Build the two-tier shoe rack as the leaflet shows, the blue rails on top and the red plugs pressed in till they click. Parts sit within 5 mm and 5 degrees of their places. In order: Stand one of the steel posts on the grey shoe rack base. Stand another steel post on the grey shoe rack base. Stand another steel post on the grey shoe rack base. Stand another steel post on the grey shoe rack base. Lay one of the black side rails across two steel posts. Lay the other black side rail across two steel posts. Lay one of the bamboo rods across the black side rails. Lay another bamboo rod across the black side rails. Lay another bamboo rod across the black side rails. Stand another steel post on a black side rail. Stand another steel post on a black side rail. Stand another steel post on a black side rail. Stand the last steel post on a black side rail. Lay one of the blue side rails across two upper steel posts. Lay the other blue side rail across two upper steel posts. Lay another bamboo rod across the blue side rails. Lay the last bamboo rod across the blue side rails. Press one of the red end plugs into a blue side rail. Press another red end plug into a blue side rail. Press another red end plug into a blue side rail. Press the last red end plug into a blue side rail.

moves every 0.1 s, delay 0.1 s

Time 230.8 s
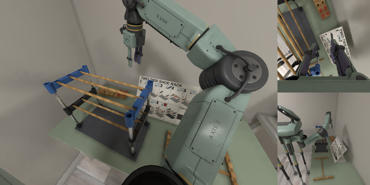C540 R495546371494597523570487570041e556529302

B538478500
B530483500
B521488500
B511493501
hold
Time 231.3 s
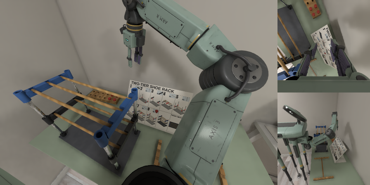C540 R495546371494597523570487570041e557529302

hold
hold
hold
hold
hold
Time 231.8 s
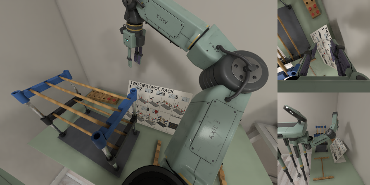C540 R495546370495597523570487570041e556529302

R499509504500502500500e502510507
R497520509500503501500e503520514
R487532514500504502500e501523517
R478539515501505503500
R472543515501505504500
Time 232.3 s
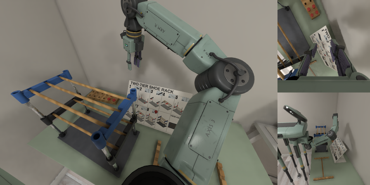C540 R493554374494597524573488567041e557535306

R471544516501506504500
R471543516501506504500
R471544516502505504500
R472543516502505504500
R472543516502506504500
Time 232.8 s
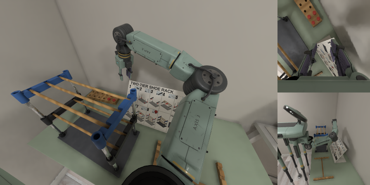C540 R478576382490596526580492559041e553544315

R471543516502506504500
R471544516502506504500
R472543516502506504500
R472543516503505504500
R472544516503505504500e483525515
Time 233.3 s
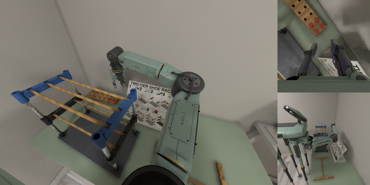C540 R465597389488595529585495552041e546554323

R472543516502506503500e481525514
R473541516502506503500
R476536515503505503500
R482530511502504503500
R487523508502503502500
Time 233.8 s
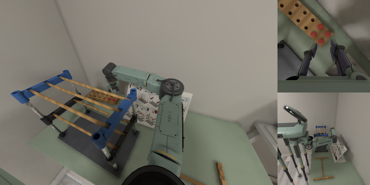C540 R449621398485593534591499542041e535566331

R493515505
R498509502
R501506500
R500505500
hold
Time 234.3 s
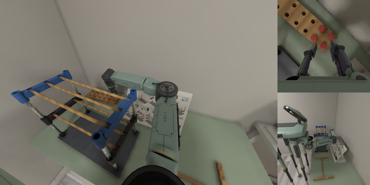C540 R446628401485592536592500540041e532570332

R500500500
hold
hold
R500509500
R500519500
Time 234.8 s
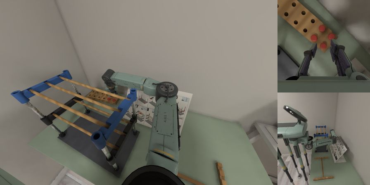C540 R445629400485592536592500540041e533570332

R500525499
R500524499
R500520500
R500514500
R501507500
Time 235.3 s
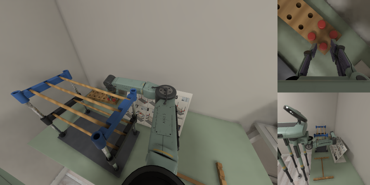C540 R445640400485592536592500540041e532575332

hold
R500500500
R500500500500500500460
hold
R500500500
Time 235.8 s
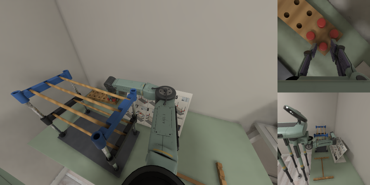C540 R446642400485592536592500540040e533576332

hold
hold
hold
hold
hold
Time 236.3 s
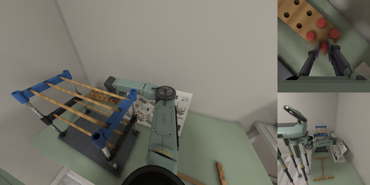C540 R446642400485592536592500540024e533576332

hold
hold
R500487500
R500473500
R500457500500499500500
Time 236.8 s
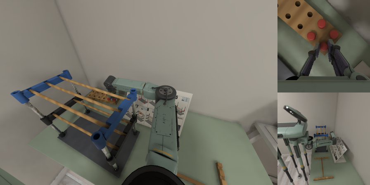C540 R446640400485592536592500540024e533576332

R500450500499498500500
R501445499499498500500
R502445496500498500500
R506444491500498500500
R510447485500498500500
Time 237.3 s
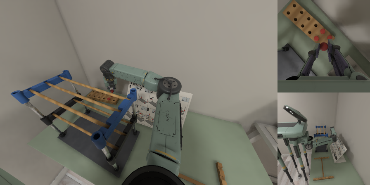C540 R446611399483592536590500543024e533563331

R515451479500498500500
R519455473500498500500
R522461469499498500500
R524466465499498500500
R526469462499498499500
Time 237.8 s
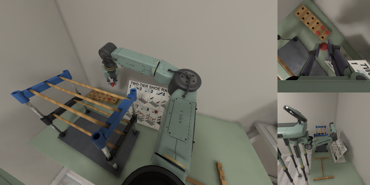C540 R455587386482592535589500546024e543551323

R526470462499498499500e528489479
R527469462499498500500
R527469461499498500500
R527470461499498500500
R527470461499497499500
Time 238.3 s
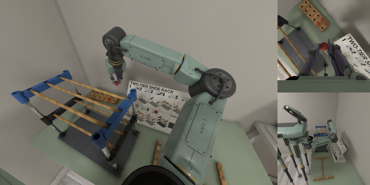C540 R469571366481592535587500549024e558544311

R527470461
R527469461499498500500
R527469461499498500500
R527469461499498500500e517498477
R527470462499498500500e515499479
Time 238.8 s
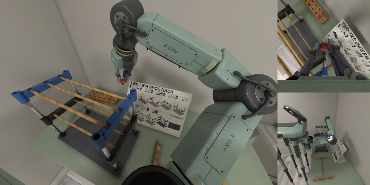C540 R483555345479592534585499553024e570541297

R527470461499498500500e514499478
R527474461499498500500
R525480463499498499500
R519493473
R513505483498499500500
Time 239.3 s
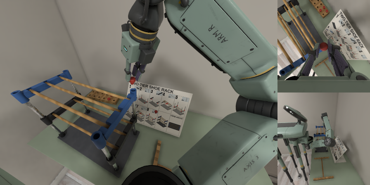C540 R496542326479592534583499556024e578540285

R506510492
R503508497
R500506500
R500505501
hold
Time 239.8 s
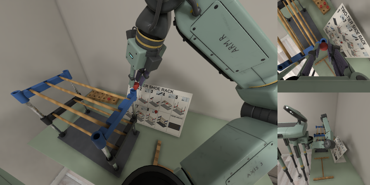C540 R498546322478592532583500556024e581544283

hold
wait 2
R496501504
R493502508
R493502509
R496503506501500500500
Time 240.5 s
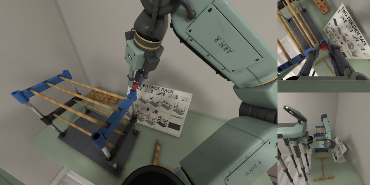C540 R497547324478592532583500556024e580543284

R498506503
R499510501
R500512500
R500512500
R500511500
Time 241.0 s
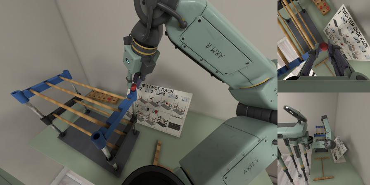C540 R496550326478592533583500556024e581545284

R500510500
R500508500
R500509500
R500509501
R500508501
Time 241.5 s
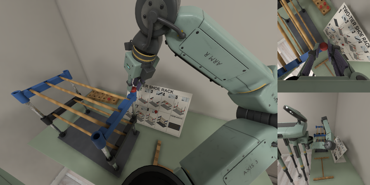C540 R496553326477592533583500556024e582547284

R500504501
R500499501
hold
R500499500
hold
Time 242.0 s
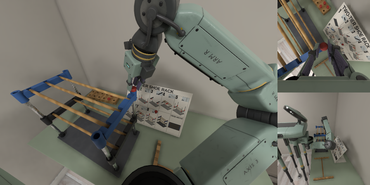C540 R496553326478592533583500556024e582546284

hold
hold
hold
R499499500
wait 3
R500499499499500500517
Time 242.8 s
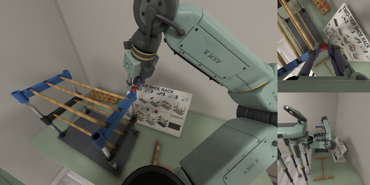C540 R496553326478592533583499556024e581546284

hold
R500500500
hold
hold
hold
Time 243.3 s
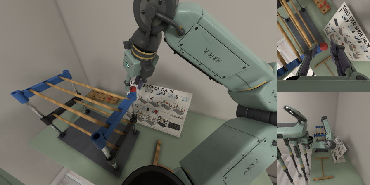C540 R496553326478592532583500556041e581546284

R500498500
R499491504e496497505
R497486510
R492498523501500500500
R487516536502500501500
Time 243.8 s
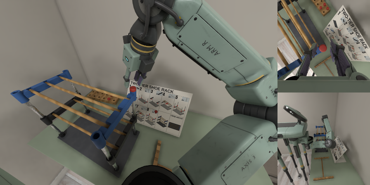C540 R495549329478592532583500556041e580544286

R485528542
R485532543
R485533541502500501500
R485534541
R484534541502499501500
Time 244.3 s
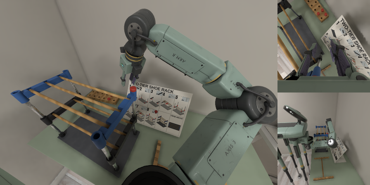C540 R488562348477591533583500556041e575548296

R483534539502499501500e490519522
R481535538503500502500
R479535537
R476535536502500501500
R473535533502500501500
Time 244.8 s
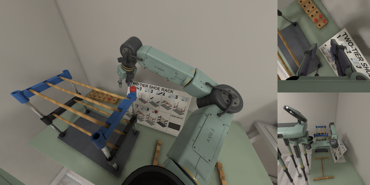C540 R478581370475590535582500557041e569557307

R471535531502500501500
R469535530502500501500
R467535528502500501500
R466534525502500501500
R464535524502500501500
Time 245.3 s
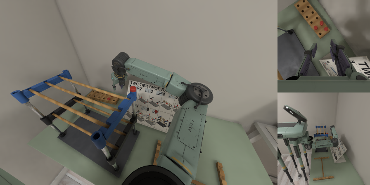C540 R464597384474589537582500557041e557563319

R463534523502499502500
R462534523502499502500e470522518
R463534523502500501500
R464533521502500501500
R468529519502500501500
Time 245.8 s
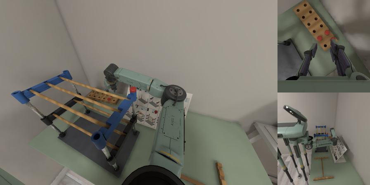C540 R443617398472588539582500558041e540573329

R474524515502500501500
R481519511
R490513506
R497509502
R500506500
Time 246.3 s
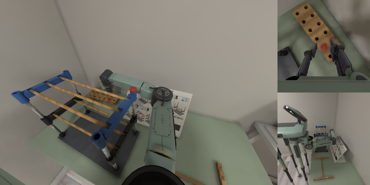C540 R433627404472587540582500558041e529579334

R500505499
hold
R500501500
hold
hold
R500509500
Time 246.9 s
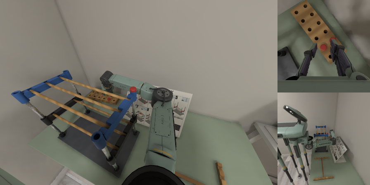C540 R433629404471587541582500558041e529580334

R500519500
R500525501
R500524501
R500519500
R500514499
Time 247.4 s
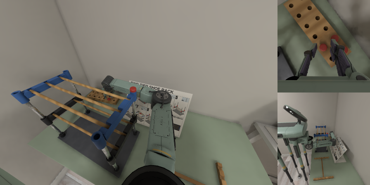C540 R433639404471587540582500558041e529584333

R500507500
hold
hold
R500500500500500500460
hold
hold
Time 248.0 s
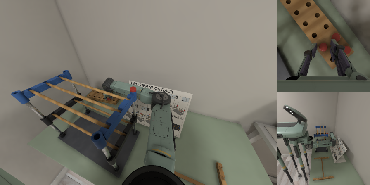C540 R433641404471587541582500558041e529586333

hold
hold
hold
hold
hold
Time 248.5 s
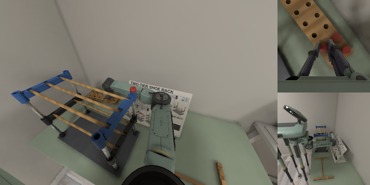C540 R433642404471587541582500558024e529586333

hold
hold
R500487500500499500500
R500472500500498500500
R500455500500494500500
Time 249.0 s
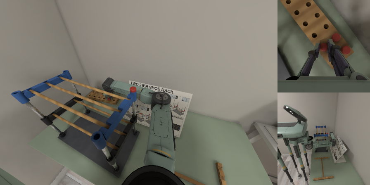C540 R433640404471587540581500558023e529585333

R500447499500490500500
R501443498500488500500
R503443495500487500500
R506445489500487500500
R510447482500488500500
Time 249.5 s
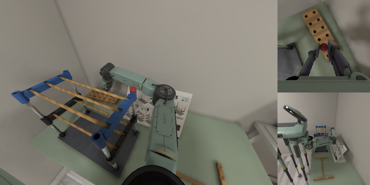C540 R434616403466587536572500569023e531574333

R516452474500488500500
R520456468499487500500
R523463463499487500500
R525468460499487500500e528495487
R527470458499488500500e530498485
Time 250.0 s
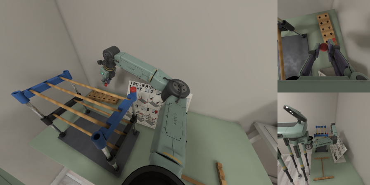C540 R442589389458586527553499585023e542564328

R527472457499488500500
R526472457499487499500
R527472457499487499500
R527471457499487500500
R526472458499487500500
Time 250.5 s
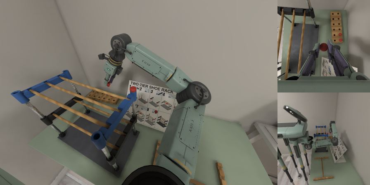C540 R456573367453587518533499594023e556562319

R526472457499487500500
R527472457499487500500
R528472457498488500500
R527471457498488499500
R527471457499487499500e514490483
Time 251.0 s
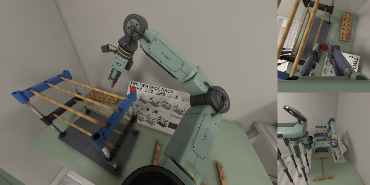C540 R470559345450586506511499599023e566560311

R527472457499487500500e515486479
R527472457499487500500e517482474
R527471456499487500500e516480472
R527471456499487499500e512485478
R526472458499488500500
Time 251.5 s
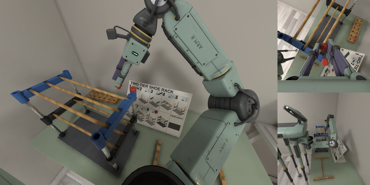C540 R484543322450587495488499599023e575553299

R523474455499487500500
R517480452499488500500
R502492449499487499500
R487505451498487499500
R474518460498488500500
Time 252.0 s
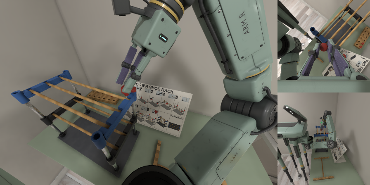C540 R493533298453587485467499594023e577549293

R468525470499489500500
R472524480499491500500
R479519487499494501500
R489513494499497501500
R496509499e502504500
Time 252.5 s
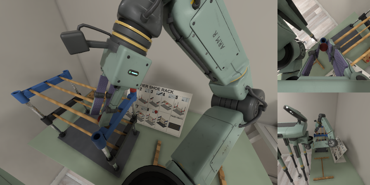C540 R480543283457587476451500587023e573550299

R499506501
R500505500
hold
hold
hold
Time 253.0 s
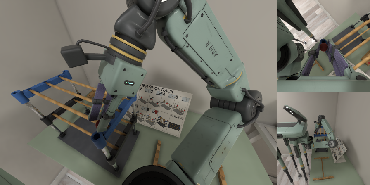C540 R479546283457587475450500587023e574552299

R494501496
R488502492
R488502491
R492503494
R496506497
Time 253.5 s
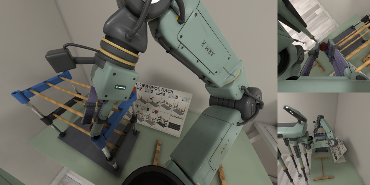C540 R475547280458587475450500587023e573549300

R498510499
R500512500
R500512500
R500511500
R500509500
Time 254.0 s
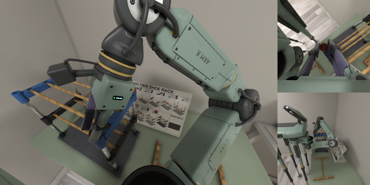C540 R474552279457587475450500587023e573552300

R501508500
R501509500
R500509500
R500508500
R500503500
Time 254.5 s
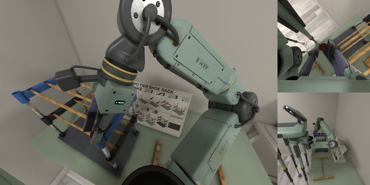C540 R474553280456586475450500587023e574554301

R500499500
R499499500
hold
R500499500
hold
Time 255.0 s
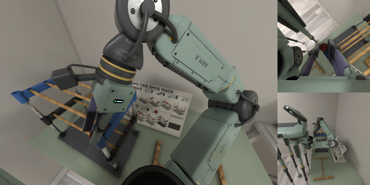C540 R474553279457587475450500587023e573553301

R500499500500500500517
hold
hold
hold
hold
hold
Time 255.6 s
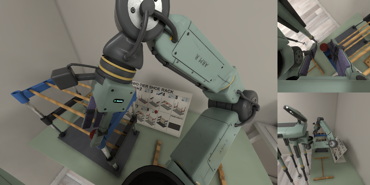C540 R474553279457587475450500587041e573553301

R500498500
R499489504500502500500
R498480510500504500500
R494482528500509500500
R491491545500513500500
